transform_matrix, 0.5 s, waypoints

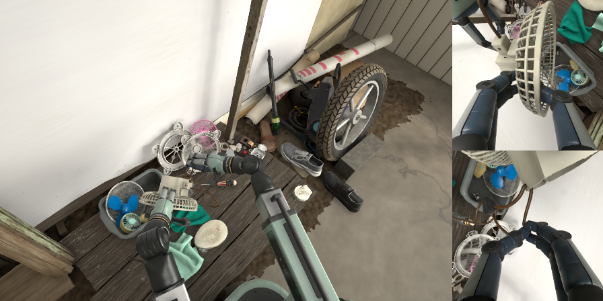R 677 -240 464, 78 42 -47, 36 32 88, 0, tips 0 -6 145, 12 4 146, -12 3 146. L 610 -86 508, 58 -50 -64, -25 64 -73, 0, tips 0 0 141, 12 -15 148, -12 -12 144. Camera 250 83 1340, 36 -43 -82, -68 -72 8
right matrix: -0.518 0.359 0.776 0.677 0.850 0.317 0.421 -0.240 -0.095 0.878 -0.470 0.464; gripper: 0.000; thumb: 0.000 -0.006 0.145; index: 0.012 0.004 0.146; middle: -0.012 0.003 0.146
left matrix: -0.779 -0.250 0.575 0.610 -0.579 0.641 -0.504 -0.086 -0.242 -0.726 -0.644 0.508; gripper: 0.000; thumb: 0.000 0.000 0.141; index: 0.012 -0.015 0.148; middle: -0.012 -0.012 0.144

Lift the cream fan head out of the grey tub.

right matrix: -0.372 0.497 0.784 0.664 0.915 0.058 0.398 -0.239 0.153 0.866 -0.477 0.437; thumb: 0.000 0.029 0.120; index: 0.012 -0.024 0.129; middle: -0.012 -0.026 0.128
left matrix: -0.777 -0.250 0.578 0.609 -0.580 0.641 -0.503 -0.083 -0.245 -0.726 -0.643 0.510; thumb: 0.000 -0.022 0.125; index: 0.012 0.010 0.135; middle: -0.012 0.014 0.127
